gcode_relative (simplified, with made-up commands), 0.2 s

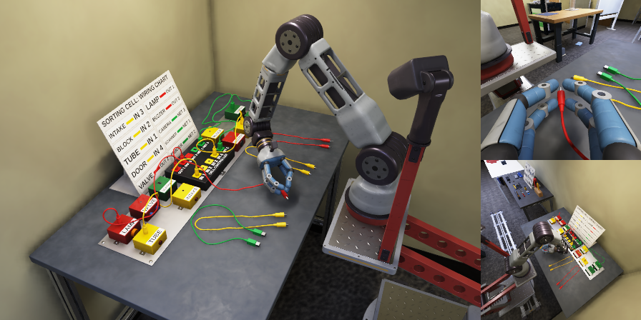R 582 64 66, -65 63 -43, 70 72 0, 5, tips 18 -10 147, 18 10 147, -18 13 148, -18 -12 148. Base. Camera 270 1028 930, 35 -72 -60, -91 -42 -2

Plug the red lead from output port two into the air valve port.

G91 G1 X0.0 Y0.0 Z0.0 A0.0 B0.0 C0.0 S4.9
M100 (middle) 0.0 -0.9 -0.6
M100 (ring) 0.0 1.3 -0.5
